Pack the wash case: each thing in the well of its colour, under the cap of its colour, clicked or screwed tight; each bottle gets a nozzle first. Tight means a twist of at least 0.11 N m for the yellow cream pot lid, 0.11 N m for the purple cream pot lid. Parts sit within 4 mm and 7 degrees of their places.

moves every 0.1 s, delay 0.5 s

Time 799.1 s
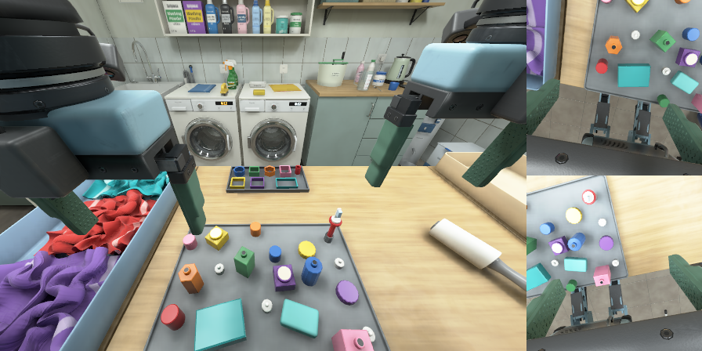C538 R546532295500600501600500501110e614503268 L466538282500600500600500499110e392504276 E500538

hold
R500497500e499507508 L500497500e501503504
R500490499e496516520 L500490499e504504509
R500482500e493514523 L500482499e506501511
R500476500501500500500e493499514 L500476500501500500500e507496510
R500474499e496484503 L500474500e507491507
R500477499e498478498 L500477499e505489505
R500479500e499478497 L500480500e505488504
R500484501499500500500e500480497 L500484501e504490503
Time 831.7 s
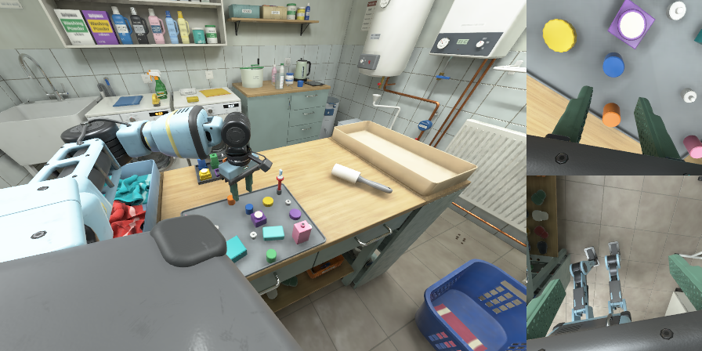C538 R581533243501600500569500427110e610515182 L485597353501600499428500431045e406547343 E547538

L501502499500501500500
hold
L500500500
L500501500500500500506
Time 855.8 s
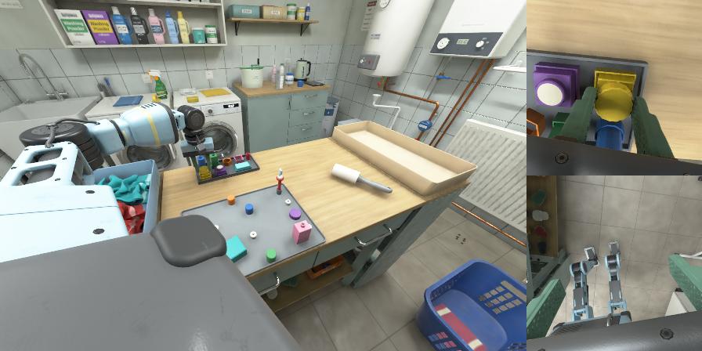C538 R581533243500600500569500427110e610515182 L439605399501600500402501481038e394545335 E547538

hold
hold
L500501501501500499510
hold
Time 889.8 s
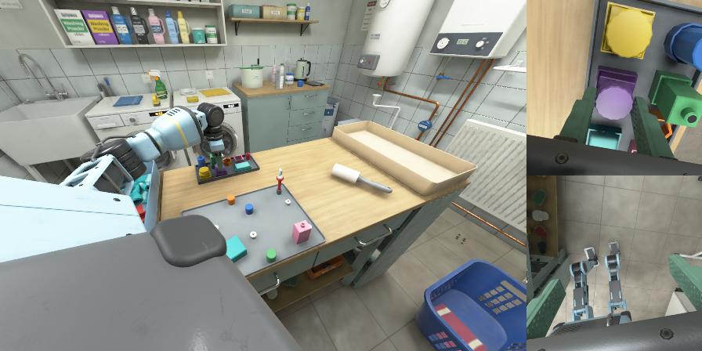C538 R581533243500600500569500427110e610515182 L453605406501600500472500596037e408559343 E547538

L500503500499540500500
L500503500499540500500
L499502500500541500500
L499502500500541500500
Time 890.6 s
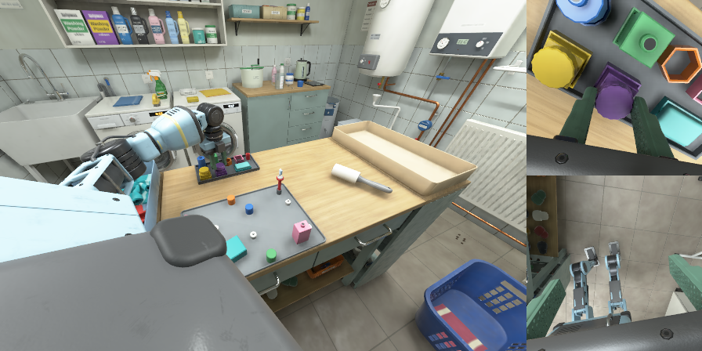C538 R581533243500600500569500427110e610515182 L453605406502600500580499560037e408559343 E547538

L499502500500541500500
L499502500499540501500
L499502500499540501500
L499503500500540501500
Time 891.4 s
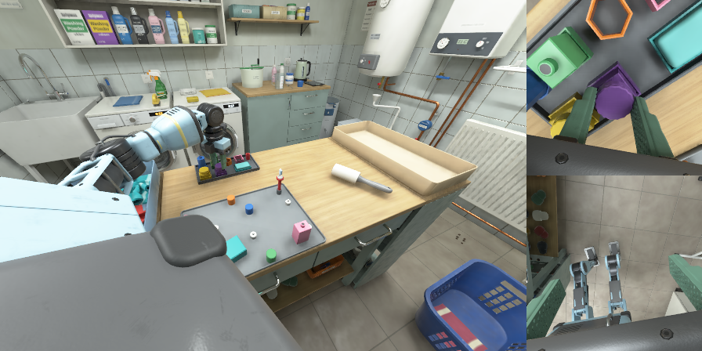C538 R581533243500600500569500427110e609515182 L453605406501600499584499446037e408558343 E547538

L500502500499540500500
L500502500499541500500
L500502500500540501500
L500502500500540501500
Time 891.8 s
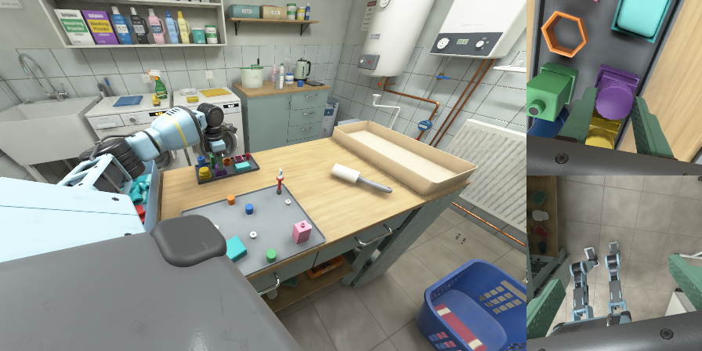C538 R581533243500600500569500427110e610515182 L453605406501600500539499408037e408558343 E547538

L500502500500540500500
L500503500500540500500
L500502500500540500500
L500502500499541500500
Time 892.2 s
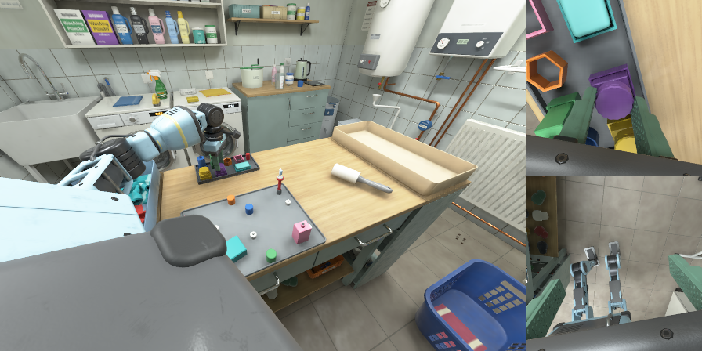C538 R581533243500600500569500427110e610515182 L453605406501600500479500402037e408558343 E547538

L500502500499541500500
L500502500500540500500
L500502500500540500500
L500502500499540500500
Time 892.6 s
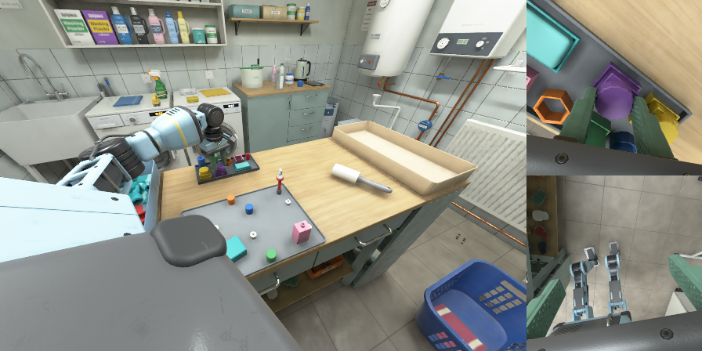C538 R581533243500600500569500427110e609515182 L453605406501600500427501431037e408558343 E547538

L500503500499540500500
L500503500500537500500
L500502500500523500500
hold
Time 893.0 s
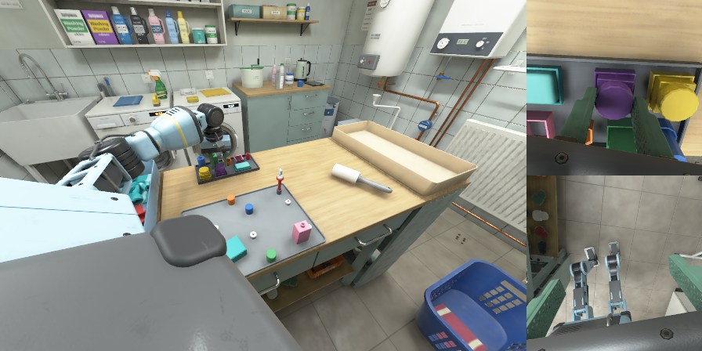C538 R581533243500600500569500427110e610515182 L453605406501600500401501486037e408558343 E547538

hold
hold
L500502500500500500510
hold
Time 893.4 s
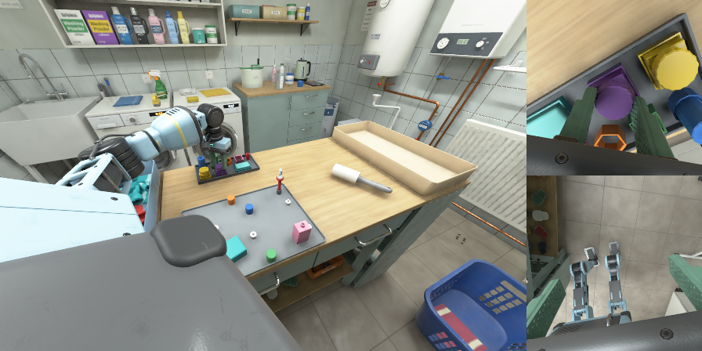C538 R581533243500600500569500427110e609515182 L453605406502600501408501540037e408558343 E547538

hold
L500500500
L500499500500496500500
L500499500500489500500
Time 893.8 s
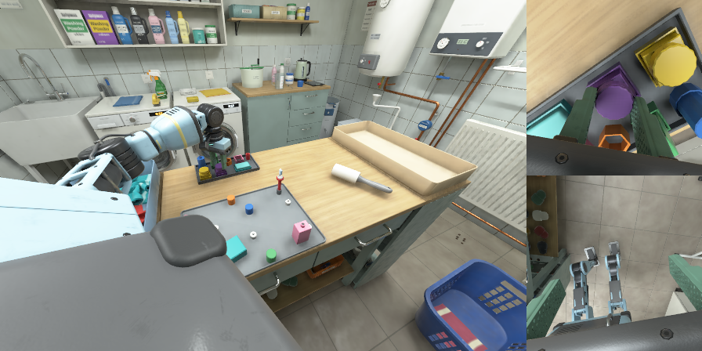C538 R581533243500600500569500427110e610515182 L453605406502600500409501542038e408558343 E547538

L500499500500478500500
L500499500500464500500
L500499500500455500500
L500500500500453500500
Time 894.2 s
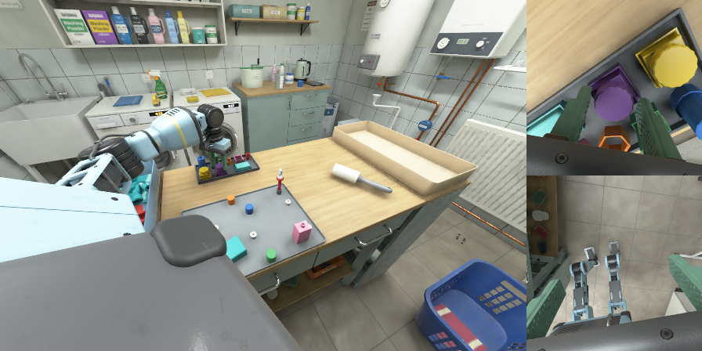C538 R581533243500600500569500427110e610515182 L453606406502600500409501542047e408558343 E547538

L500501500500453500500
L500500500500452500500
L500500500500452500500
L500500500500452499500e499498500
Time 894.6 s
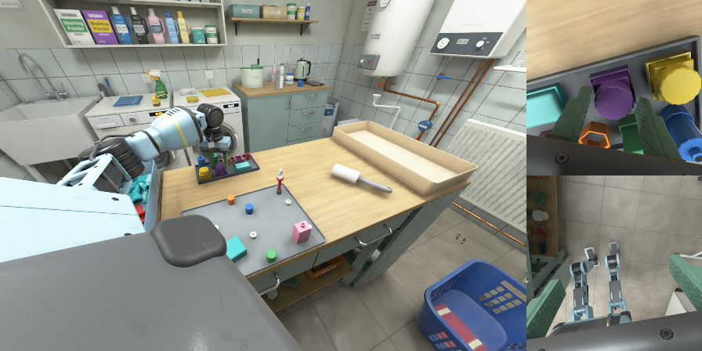C538 R581533243500600500569500427110e610515182 L453605406502600500400502501047e408558343 E547538

L500500500500452499500
L500499500500452500500
L500501500500452500500
L500500500500452500500
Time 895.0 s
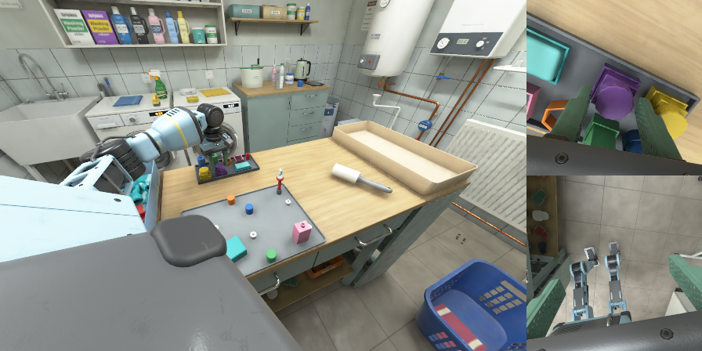C538 R581533243500600500569500427110e610515182 L453605406502600500425501434047e408559343 E547538

L500500500500453500500
L500500500500453500500
L500500500500452500500
L500500500500452500500e499500499
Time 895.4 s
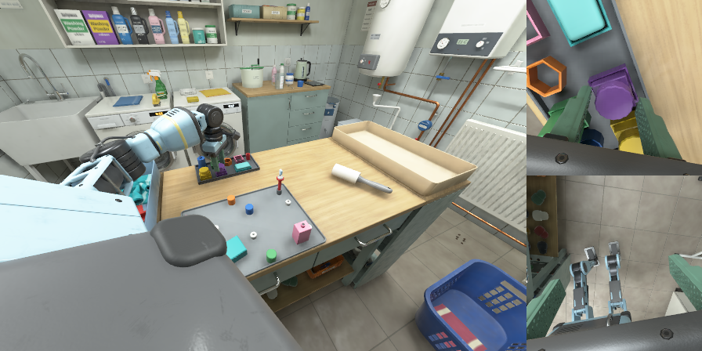C538 R581533243500600500569500427110e610515182 L453606406502600500488500401047e408559343 E547538

L500500500500463500500
L500500500500482500500
hold
hold
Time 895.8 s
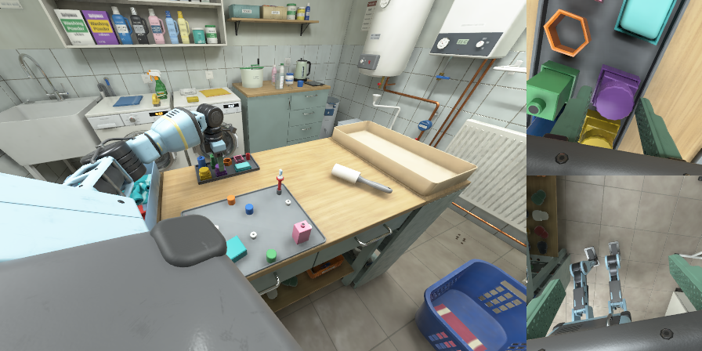C538 R581533243500600500569500427110e610515182 L453606406502600501557499418047e408560342 E547538

hold
L500500500500501500460
L500500500500500500460
L500500500500500500462
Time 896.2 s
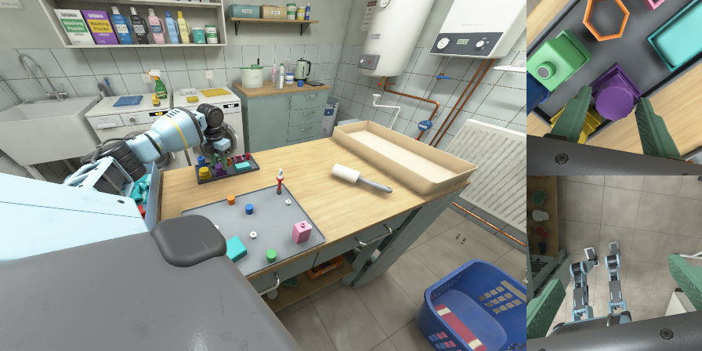C538 R581533243500600500569500427110e610515182 L453605406502600501586499449047e408560343 E547538

hold
L500501500
L500502500
L500503500
hold
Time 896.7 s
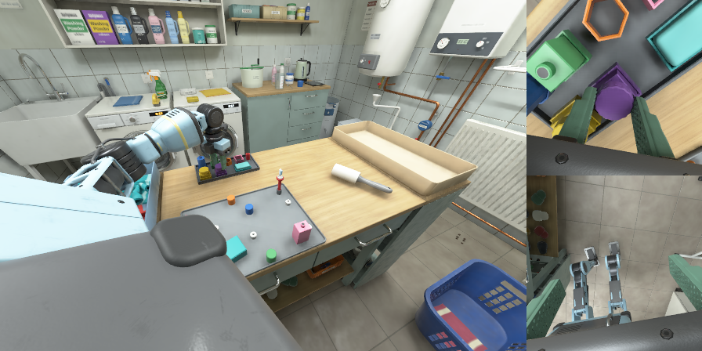C538 R581533243500600500569500427110e610515182 L453606406502600501586499449038e408560342 E547538

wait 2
L500503500500509500500
L500503500500524500500
L500502500500535500500
L500502500500539500500
L500502500500539501500
L500502500500539501500
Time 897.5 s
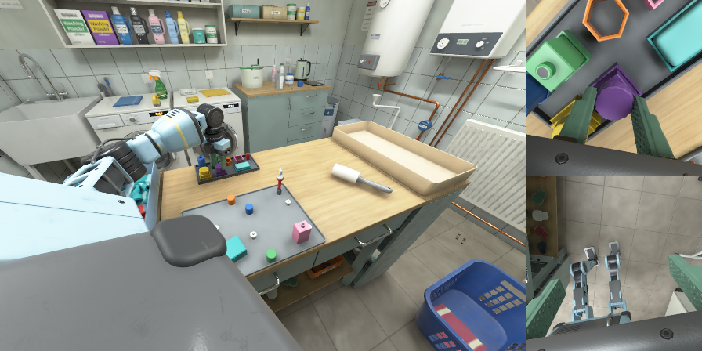C538 R581533243500600500569500427110e610515182 L453606406502600501585499447038e408560343 E547538

L500503500500539500500
L500502500500539500500
L500502500500539501500
L500502500500537501500
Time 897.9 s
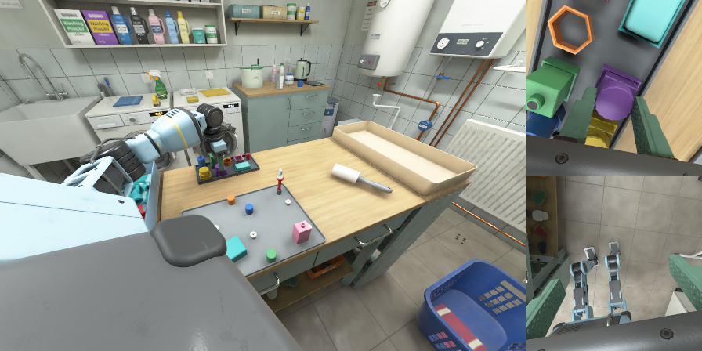C538 R581533243500600500569500427110e610515182 L453606406502600501548500412038e408560343 E547538

L500502500500532500500
L500502500500527500500
L500502500500525501500
L500502500500526501500
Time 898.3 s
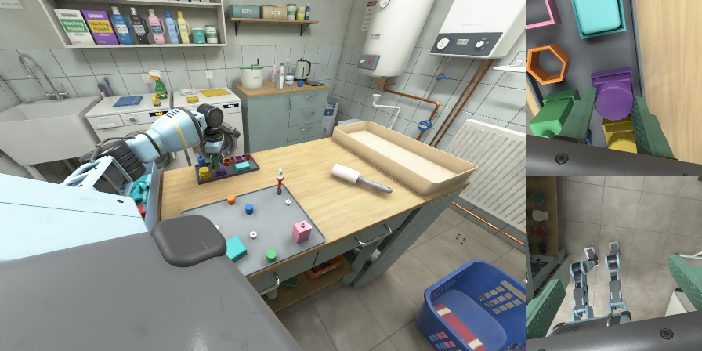C538 R581533243500600500569500427110e610515182 L453606406502600501492501400038e408560343 E547538

L500502500500526500500
L500502500500525500500
L500502500500525501500
L500502500500523501500
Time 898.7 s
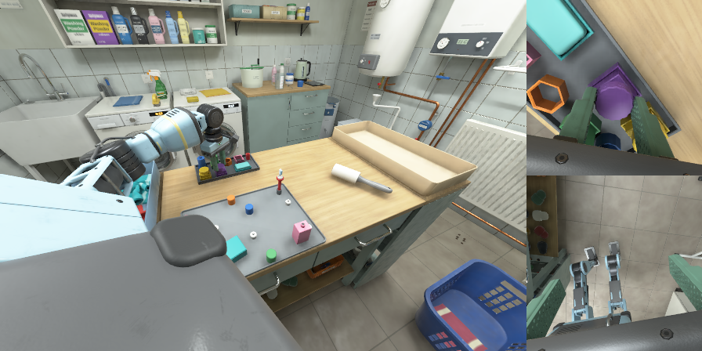C538 R581533243500600500569500427110e610515182 L453606406502600501449502414038e408559343 E547538

L500500500500497500500
hold
hold
hold
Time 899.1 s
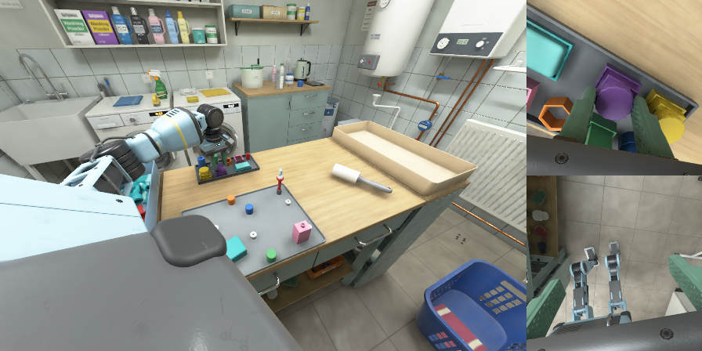C538 R581533243500600500569500427110e610515182 L453606406502600501421502439038e408559343 E547538

hold
hold
L500501500500503500500
L500502500500508500500
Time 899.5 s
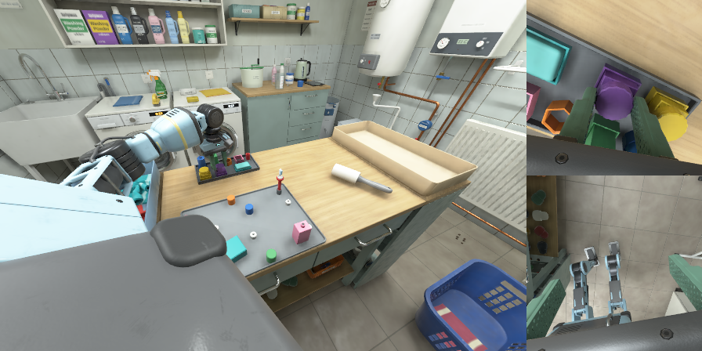C538 R581533243500600500569500427110e610515182 L453606406502600501419502441038e408559342 E547538

L500503500500510500500
L500503500500509500500
L500503500500506500500
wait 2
L500500500500500500500
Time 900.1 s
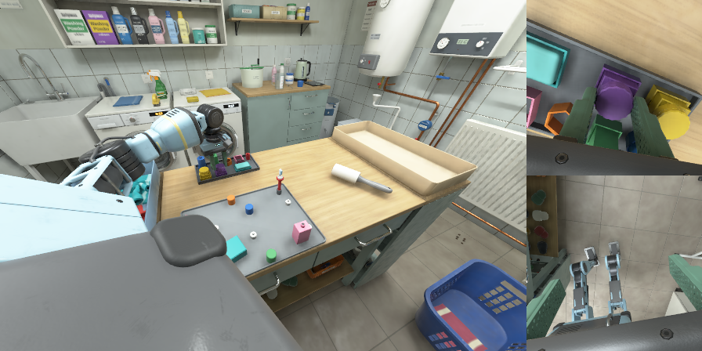C538 R581533243500600500569500427110e610515182 L453606406502600501415502447038e408559343 E547538

hold
hold
hold
L500500500500500500512
hold
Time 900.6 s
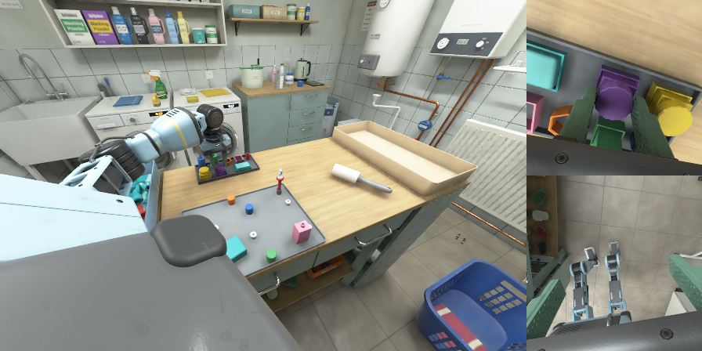C538 R581533243500600500569500427110e610515182 L453606406502600501412502452038e407559343 E547538

hold
hold
L500499500
L500493500499501500500
L500486500
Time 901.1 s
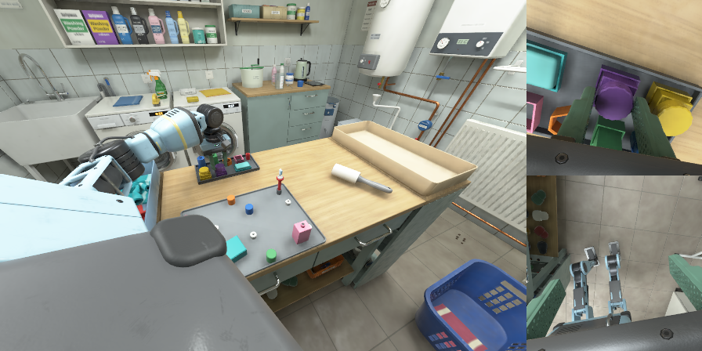C538 R581533243500600500569500427110e610515182 L453606405502600501412502452047e407559342 E547538

L500477500
L500473500
L500480500
L500491500
L500497500
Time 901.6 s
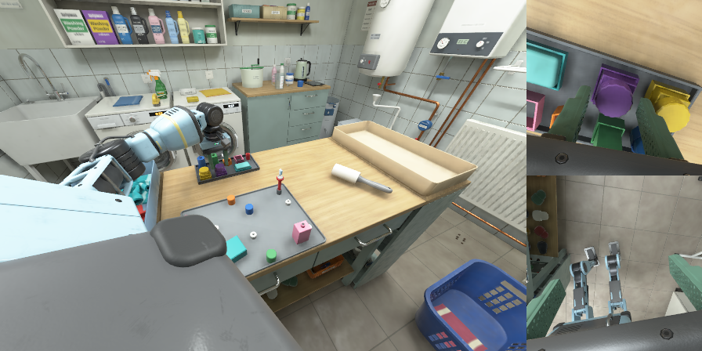C538 R581533243501600500569500427110e610515182 L453604405502600500412502453050e408559343 E547538

hold
hold
hold
Le501496501
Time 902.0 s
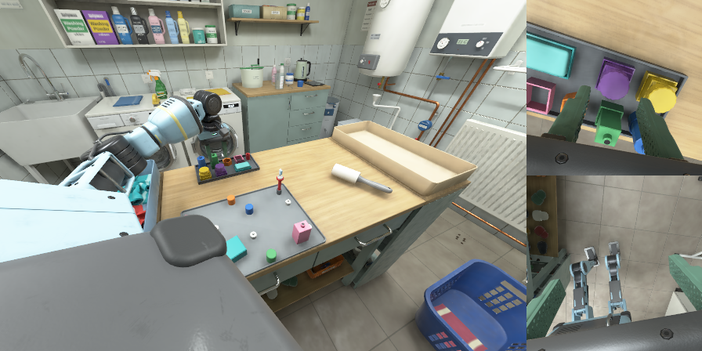C538 R581533243501600500569500427110e610515182 L453594405502600500412502453050e409557344 E547538

Le499491501
Le496487500
Le495483500
L499499500500500500500e498489501
L500501500e499491501
Le498490500
